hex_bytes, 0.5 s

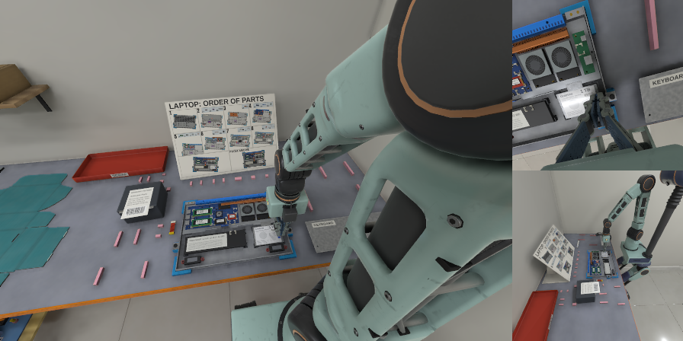R 77 554 306, 0 100 0, 99 0 14, 1. Base. Camera 1383, 0 69 72, 100 0 0

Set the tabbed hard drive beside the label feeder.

7FE8007B3800800800FFF800800800
